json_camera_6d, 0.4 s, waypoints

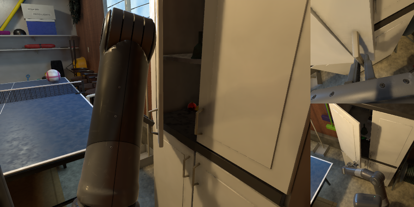R -20 84 826, 77 52 38, 24 31 -92, 12. Camera 1362, -2 -95 -32
{"arm": {"position": [-0.020, 0.084, 0.826], "rotation": [0.591, -0.800, -0.109, 0.244, 0.306, -0.920], "gripper": 0.012}}

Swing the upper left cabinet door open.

{"arm": {"position": [-0.122, 0.082, 0.840], "rotation": [0.538, -0.827, -0.162, 0.208, 0.316, -0.926], "gripper": 0.000}}
